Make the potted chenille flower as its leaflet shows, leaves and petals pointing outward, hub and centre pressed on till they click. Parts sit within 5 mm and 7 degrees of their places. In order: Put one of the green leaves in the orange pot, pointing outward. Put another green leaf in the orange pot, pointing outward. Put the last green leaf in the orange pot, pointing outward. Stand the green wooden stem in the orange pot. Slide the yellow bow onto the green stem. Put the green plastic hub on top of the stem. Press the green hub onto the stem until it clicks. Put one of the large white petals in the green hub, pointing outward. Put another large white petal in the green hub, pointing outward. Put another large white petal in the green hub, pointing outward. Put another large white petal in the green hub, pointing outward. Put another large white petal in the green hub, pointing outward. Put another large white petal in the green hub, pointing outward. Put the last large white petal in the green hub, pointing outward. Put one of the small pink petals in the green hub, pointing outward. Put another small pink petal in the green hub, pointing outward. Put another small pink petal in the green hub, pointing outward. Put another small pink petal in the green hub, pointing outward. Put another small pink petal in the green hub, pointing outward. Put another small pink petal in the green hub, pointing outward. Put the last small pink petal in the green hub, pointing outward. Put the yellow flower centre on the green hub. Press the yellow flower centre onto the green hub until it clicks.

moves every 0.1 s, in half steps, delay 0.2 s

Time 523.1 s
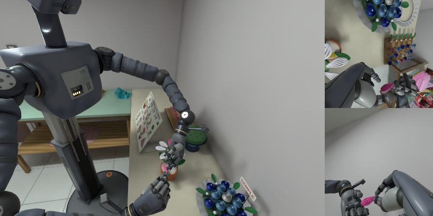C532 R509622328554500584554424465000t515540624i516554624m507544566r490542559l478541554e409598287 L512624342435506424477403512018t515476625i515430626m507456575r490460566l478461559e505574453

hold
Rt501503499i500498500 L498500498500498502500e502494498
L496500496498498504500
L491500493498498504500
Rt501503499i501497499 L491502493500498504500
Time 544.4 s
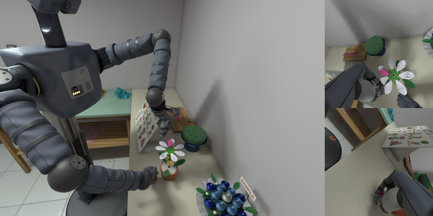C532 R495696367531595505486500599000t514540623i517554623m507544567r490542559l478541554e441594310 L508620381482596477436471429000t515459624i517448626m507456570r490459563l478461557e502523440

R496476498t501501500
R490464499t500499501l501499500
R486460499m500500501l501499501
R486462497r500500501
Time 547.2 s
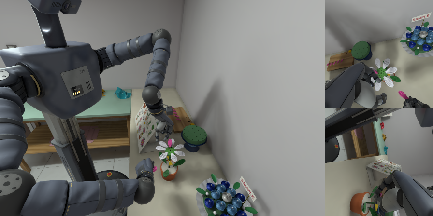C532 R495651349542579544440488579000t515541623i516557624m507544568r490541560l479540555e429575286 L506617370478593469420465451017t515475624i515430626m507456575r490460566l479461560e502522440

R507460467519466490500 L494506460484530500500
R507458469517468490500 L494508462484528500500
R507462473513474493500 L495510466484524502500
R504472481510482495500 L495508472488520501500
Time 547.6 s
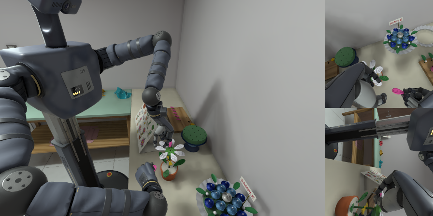C532 R496642342535567565421484559000t515541623i516557624m507544568r490541560l479540555e432576289 L504618361472589464411461474017t515475624i515430626m507456575r490460566l479461560e503524440

R503484492506490497500 L497506486494512501500
R500494498
hold
hold
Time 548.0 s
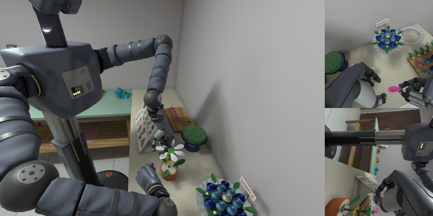C532 R497637339529562573414484548000t515541623i516557624m507544568r490541560l479540555e436576292 L504620356466586462409459488017t515475624i515430626m507456575r490460566l479461560e504528441

R500500500 L496506496497506494500
L493516493495512486500
L489528487494518481500e505526489
L486536483492522477500e509544491
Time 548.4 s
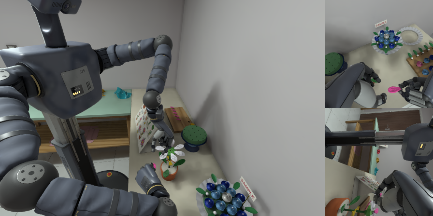C532 R497637339529562573414484548000t515541623i516557624m507544568r490541560l479540555e436576292 L503620356467586462409461490017t515475624i515430626m507456575r490460566l479461560e504528440

L486536483492518481500e512558499
L486534485493512487500e510558501
L491528489495506492500e506548495
L495520492498504496500e501526492
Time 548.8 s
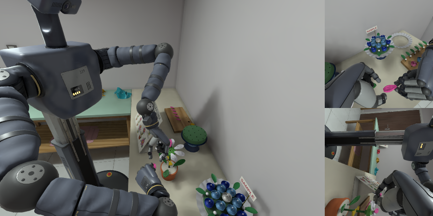C532 R497637339529562573414484548000t515541623i516557624m507544568r490541560l479540555e436576292 L501627352475589461403475505017t515475624i515430626m507456575r490460566l479461560e506537439

L498510496e499508494
Le500506498
hold
hold
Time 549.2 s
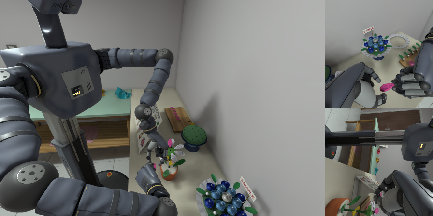C532 R497637339529562573414483548000t515541623i516557624m507544568r490541560l479540555e436576292 L499632350477589460403479509017t515475624i515430626m507456575r490460566l479461560e506543438

hold
hold
L500506496502498498500
L497510492504498498500
L497512492
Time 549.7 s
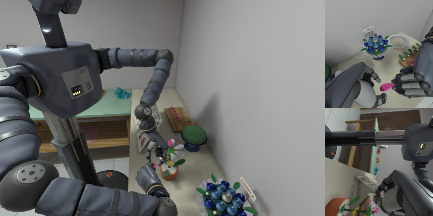C532 R497637339529562573414484548000t515541623i516557624m507544568r490541560l479540555e436576292 L499632350477589460403478509017t515475624i515430626m507456575r490460566l479461560e507544438

L497510494502500500500
L498508498
hold
L500500500
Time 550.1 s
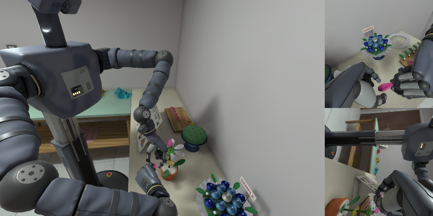C532 R497637339529562573414484548000t515541623i516557624m507544568r490541560l479540555e436576292 L499634349478590462402479508017t515475624i515430626m507456575r490460566l479461560e506545435

hold
Lt500497500i500505500
Lt500496500i500506500
Li500506500
Lt500497501i501506500
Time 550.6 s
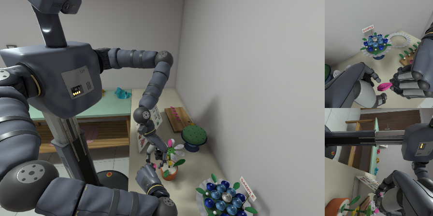C532 R497637339529562573414484548000t515541623i516557624m507544568r490541560l479540555e436576292 L499635349478590462402479507017t515475624i515430626m507456575r490460566l479461560e506545435

Lt500497500i501506500
Lt500496500i501506500
Li500501500
Li500504498m500500498r500500499l500500499
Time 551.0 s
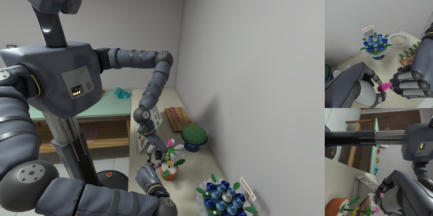C532 R497637339529562573414484548000t515541623i516557624m507544568r490541560l479540555e436576292 L499635349478590462402479508008t515471625i516439626m507456575r490460566l479461560e506545435

Lt500497499i500505498m500500497r500499498l500500498
Lt500496499i501507498
Li501505499m500500498r500499498l500500498
hold
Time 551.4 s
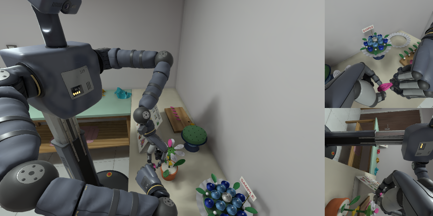C532 R497637339529562573414484548000t515541623i516557624m507544568r490541560l479540555e436576292 L499635349478590462402479508007t515470625i515440626m507456574r490460565l479461559e506545435

hold
Rt500499500i500501500m500500501r500500501
Rt500493501i499506501m500500502r500500502l500500502
Rt500486501i499511501m499500505r500499505l500500503
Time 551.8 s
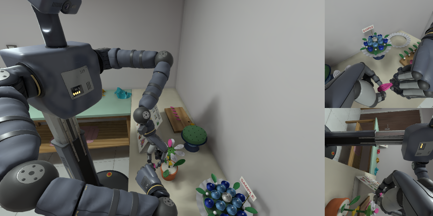C532 R497637339529562573414484548000t515541623i516557624m507544568r490541560l479540555e436576292 L499635349478590462402479507006t515470625i516441626m507456571r490459563l478461557e506545435

Rt500485501i499512501m499500505l500500503
Rm500499503r500499503
Rm500500502l500500501
Rr500500501
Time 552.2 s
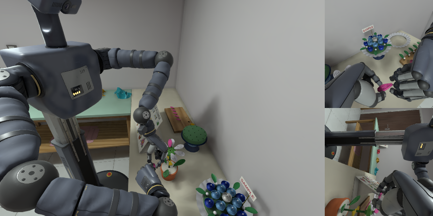C532 R497637339529562573414484548011t515529624i516566625m506544572r490540565l478540557e436576292 L499635349478590462402479508006t515470624i516441626m507456571r490459563l478461557e506545435

Rl500499501
R497496494
R494488484
R489478475
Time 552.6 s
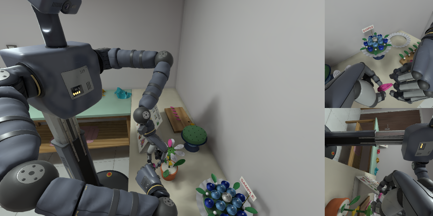C532 R497637339529562573414483548018t515524624i515570625m506544574r490540566l478540559e436576292 L499635349478590462402479508006t515470624i516442626m507456571r490459563l478461557e506545435

R487472469 Lt502496499m500500499
R487472467
R489476471
R492484483
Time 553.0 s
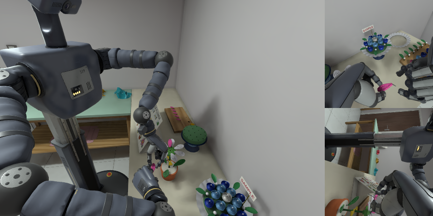C532 R495632333529562573414484548018t515524624i515570625m506544574r490540566l478539559e433574289 L499635349478590462402479508006t515469624i516441626m507456571r490459563l478461557e506545435

R495492494
hold
R500500500
hold
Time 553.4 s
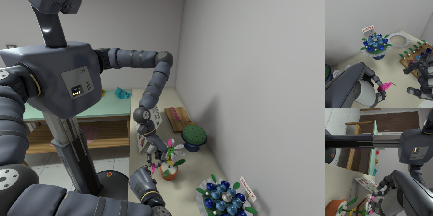C532 R493629330529562573414484548018t515524624i515570625m506544574r490540566l478539559e431571286 L499635349478590462402479508005t516469624i516442626m507456570r490459563l478461557e506545435

L502496502500498496500
L507490507497494488500e503518512
L510480515496488480500e506534523
L515474527495480474500e506532521
L514470539501472470500e501532508
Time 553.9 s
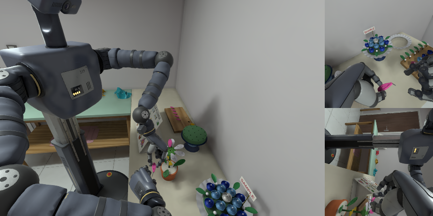C532 R493629330529562573414483548018t515524624i515570625m506544574r490540566l478539559e431572286 L500633349482590461402483506005t516469624i516442626m507456570r490459563l478461557e506547436

L508470554511464471500e497526490
L502478562522456482500
L501488564528452497500
L504494562529450509500t499496499e496490478
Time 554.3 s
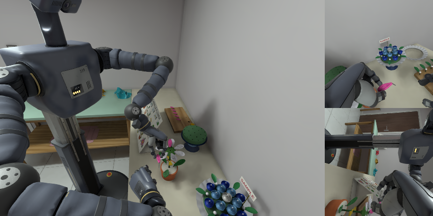C532 R494629330529562573414484548018t515524624i515570625m506544574r490540566l478539559e431571286 L504627358509592462401504486005t516469624i516442626m507456570r490459563l478461557e507553438

L511500563528448519500e499490492
L513498563527450525500e500496502
L510496561529454527500e502486504
Re498500500 L506494558528454521500e497466488
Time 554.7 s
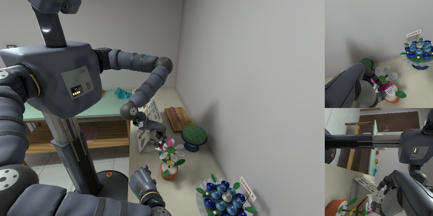C532 R493629330529562573414484548018t515524624i515570625m506544574r490540566l478539559e431572286 L505626373515598486413506452005t515469624i516442626m507456570r490459563l478461557e506553435

L502498554521450510500e496472484
L498510538514458501500e497494488
L498532518508478499500
L499534506
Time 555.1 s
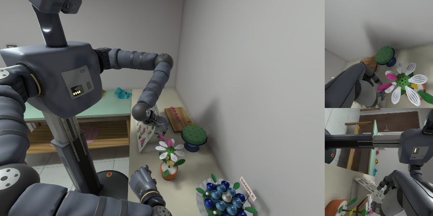C532 R494629330529562573414483548018t515524624i515570625m506544574r490540566l478539559e431571286 L506625385502600506431505428005t515469624i516442626m507456570r490459563l478461557e506548434

hold
Lt502496499
L500500500
hold
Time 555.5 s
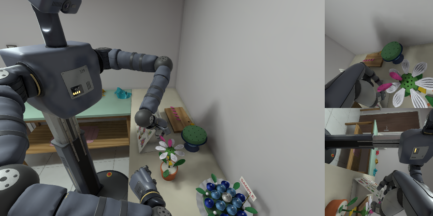C532 R494629330529562573414484548018t515524624i515570625m506544574r490540566l478539559e431571286 L506630389501599511442509419005t515469624i516442626m507456570r490459563l478461557e506551432

L506504495502500498500
L516512484505498493500
L520518480507496493500
L514518484506498495500
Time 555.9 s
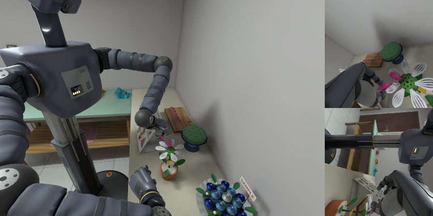C532 R493629330529562573414484548018t515524624i515570625m506544574r490540566l478539559e431571286 L506630389501599511442509419005t516469624i516441626m507456570r490459563l478461557e505551432

L507514491
L502512498
L500512502
L500512502
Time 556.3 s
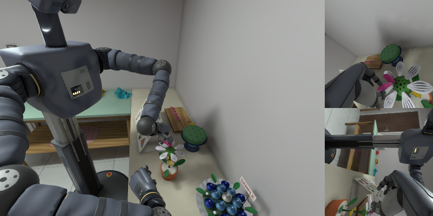C532 R494629329529562573414483548018t515524624i515570625m506544574r490540566l478539559e431571286 L510634385505599515444515419005t516468624i516441626m507456570r490459563l478461557e504554426

L500512500t499497499
L500510498
L500508500
hold
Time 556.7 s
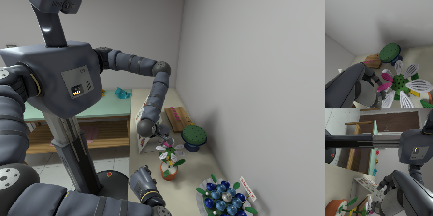C532 R493629330529562573414484548018t515524624i515570625m506544574r490540566l478539559e431571286 L510637386505599515444515419005t516468624i516441626m507456570r490459563l478461557e504556426

hold
hold
Lt501497500
L500502498
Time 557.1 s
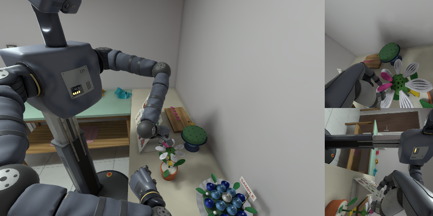C532 R493629330529562573414484548018t515524624i515570625m506544574r490540566l478539559e431571286 L510638386505599515444515419005t515469624i516441626m507456570r490459563l478461557e503557426

L500506500
L498508500
hold
hold
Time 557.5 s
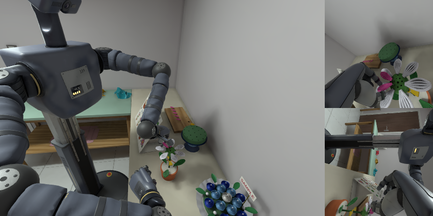C532 R493629330529562573414484548018t515524624i515570625m506544574r490540566l478539559e431571286 L510638385505599515444515419005t515469624i516442626m507456570r490459563l478461557e503557426

hold
Lt501498500i500502500
Lt500499500i500501500
Lt500501500i500499500
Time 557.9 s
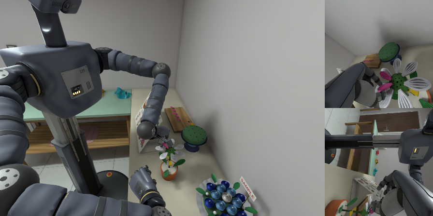C532 R493629330529562573414484548018t515524624i515570625m506544574r490540566l478539559e431571286 L510639385505599515444515419005t515469625i516441626m507456570r490459563l478461557e503558426

Lt500503500i500497500
Lt500504500i500496500
Lt500504500i499494500m500500501r500500501l500500501
Lt500501500m500500502r500500502l500500502
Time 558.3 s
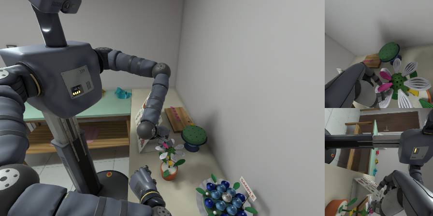C532 R493629330529562573414484548018t515524624i515570625m506544574r490540566l478539559e431571286 L510639385505599515444515419009t515471625i516439626m507456570r490459563l478461557e503558426

hold
Lm499500502
Lr500501501l501500501
Lm500500501
Lm500501501
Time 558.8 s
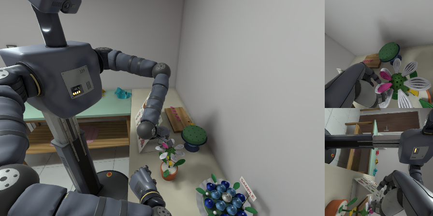C532 R493629330529562573414484548018t515524624i515570625m506544574r490540566l478539559e431571286 L510639385505599515444515419013t515473625i515434626m506456573r491459565l478461559e503558426

R494498499498504502500 L500494500
R481496496493514509500 L500480498
R467492491488526515500 L498470500
R455490491484536524500e432464449 L499470506500502504500e505474510
R449490489485542530500 L507478525501506510500
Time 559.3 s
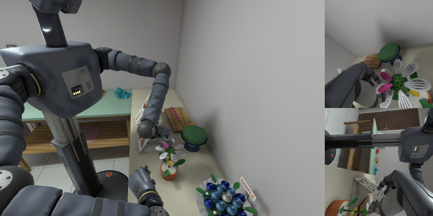C532 R492629329531565570417482553018t515524624i515570625m506544574r490540566l478539559e428570284 L510638385505599515444515419013t515473625i515434626m506457574r491460566l479461559e503557426

R451492491489544531500 L520492556498506520500
R459498492491546533500 L536504581495498527500
R467502495494546537500 L552510595491486525500
R470508497498546536500 L560512596488474517500e509498606
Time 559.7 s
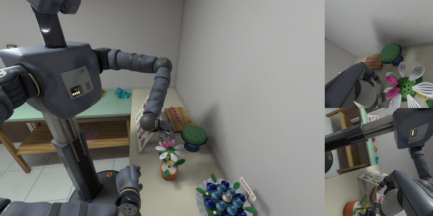C532 R483628326534577554437476574018t515524624i515570625m506544574r490540566l478539559e413563274 L510633389500599515441512420013t515473625i515434626m506457574r491460566l479461559e506552434

R473512495500546536500 L562514592487464511500e502498594
R477516492504546536500 L558516591487460507500e495506591
R483518492507548533500 L554518593488462505500e491508585
R487520495509544531500 L546522598490468503500e486506580
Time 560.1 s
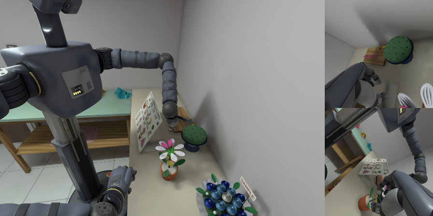C532 R475630325527588538480466592018t515524624i515570625m506544574r490540566l478539559e402560270 L523636411481598504455495411013t515473625i515434626m506457574r491460566l479461559e508552456

R492522499511538527500 L539526601492474501500
R496520500510532521500 L533528603494476501500
R498518500510528515500 L525530604496480500500
R500512498507520509500 L519530603498486498500
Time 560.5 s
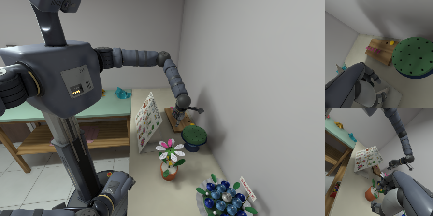C532 R472633323519591537515460591018t515524624i515570625m506544574r490540566l478539559e396560268 L532640429479597492477487404013t515473625i515434626m506457574r491460566l479461559e505553475

L515530603498488498500e477504555
L511532603500490498500
R500500500500500500500 L509532604502490498500
L505532604502488496500
